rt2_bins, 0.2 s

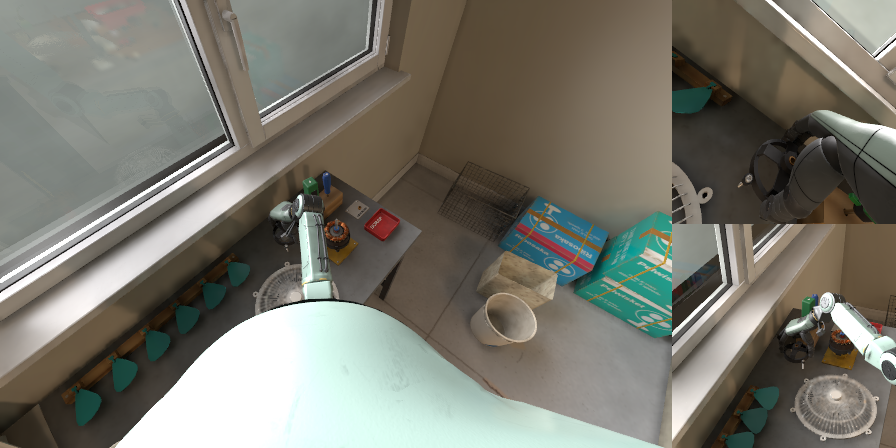R 664 101 79, -1 0 -100, 74 67 -1, 93, tips 20 1 149, 31 113 150, 8 113 150, -13 51 68. Base. Head -8 56. Camera 101 -9 935, 56 -7 -83, -13 -99 0

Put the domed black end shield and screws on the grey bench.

0 128 129 110 128 128 128 82 128 128 128 128 128 128 128 128 128 128 128 128 128 128 128 128 128
